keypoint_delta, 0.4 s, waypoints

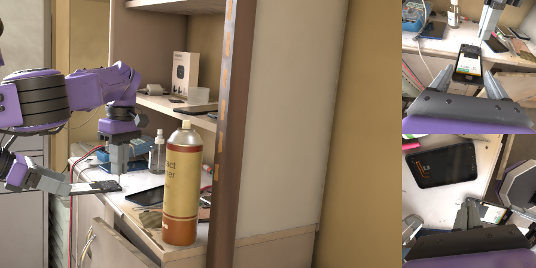R -176 295 1001, 1 100 1, -60 1 -80, 7. L -303 333 968, 81 41 41, 45 0 -89, 72. Camera 350, 1 19 98, 100 -7 0

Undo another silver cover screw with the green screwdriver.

R501499501504500472497500525 L500500500498500504502500496
